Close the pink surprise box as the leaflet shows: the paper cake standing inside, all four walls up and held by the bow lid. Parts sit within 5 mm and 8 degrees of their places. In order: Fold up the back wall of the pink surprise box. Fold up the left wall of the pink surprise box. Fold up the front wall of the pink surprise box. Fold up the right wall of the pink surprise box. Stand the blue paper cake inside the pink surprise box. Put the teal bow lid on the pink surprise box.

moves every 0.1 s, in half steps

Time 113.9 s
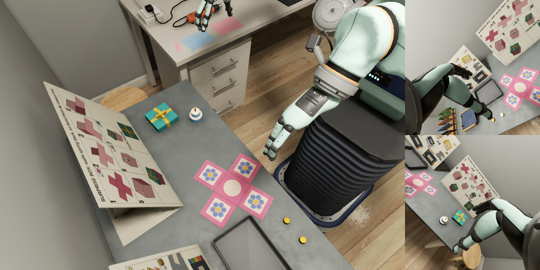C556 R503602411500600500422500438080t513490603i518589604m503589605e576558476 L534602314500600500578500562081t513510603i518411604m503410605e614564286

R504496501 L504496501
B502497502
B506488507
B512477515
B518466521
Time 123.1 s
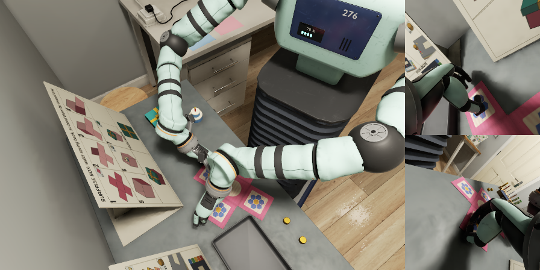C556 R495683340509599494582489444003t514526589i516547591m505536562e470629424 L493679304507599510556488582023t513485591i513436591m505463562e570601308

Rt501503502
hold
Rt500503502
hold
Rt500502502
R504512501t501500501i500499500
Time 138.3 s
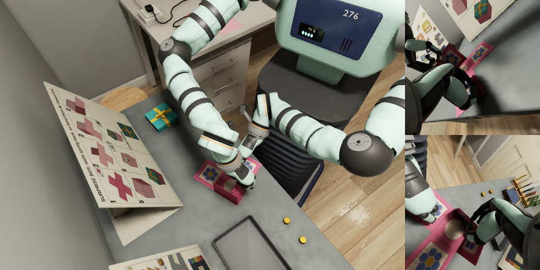C556 R514667321480597513580524446003t515528590i515551591m505537562e475613391 L520684345494599491555511583000t514467587i516454590m505464559e572613311

R538504475497500495500
R520502487
R509488495
R502470498
R495462503499500496500 L504504501e506508499
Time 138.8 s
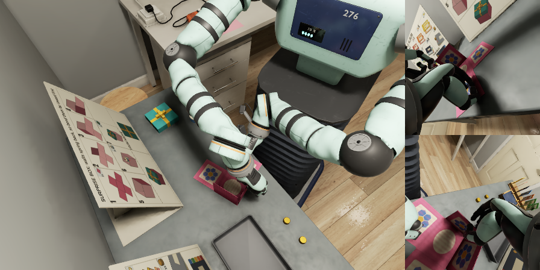C556 R521664316482598512581521445003t515528590i515551591m505537562e478613387 L520684345494599491555511583000t514467587i516454589m505464559e572613311

R484466512495500493500 L504482501e513512492
R464478525493500491500t500504500i500496500 L504472503500502498500t500503502i500498501m500500499e514508490
R442494543492500487500t500501500i500499500m500500499 L505480509505502497500t500508503i499492501m500500501e509502495
R426508555492500485500i500499500m500500501 L506492515506502497500t499514502i498485501m500500502
R419520560492500485500i500499500m500500501 L506496515507502495500t499513500i498485500
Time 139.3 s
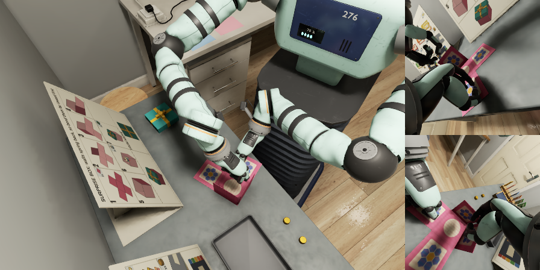C556 R511661323491599506582511444000t515530590i515549591m505536562e469614402 L521680345496600494556507583003t515472591i515450591m505464560e575614309

R426538555490500485500t500501500m500500499 L505498511507500495500t499510500m500500502
R438558544490500485500t500500501i500499500m500501500 Lt499506500
R451566532492500487500t500501499i500499499m500500499 L504498503t500503500m500500501
R471562520493500489500t500501500i500498500m500500501 L504498501t500502499
R486546512495500493500t500501499m500499500
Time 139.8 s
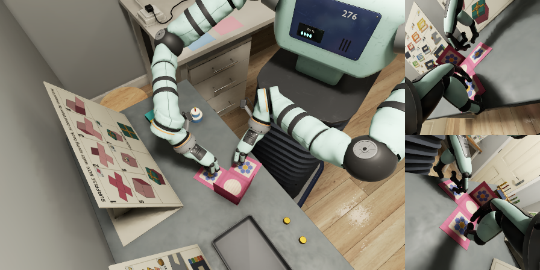C556 R493676335507600496583492444000t515530590i515548591m505537562e468625420 L522680348499600498556503583022t513484591i514437591m505464562e575614309

R495524505497500495500t500501500i500499500m500500499
R502508500m500500501
Ri500499499m500501500
Rm500500499
Rm500500498
Ri500499500m500500497
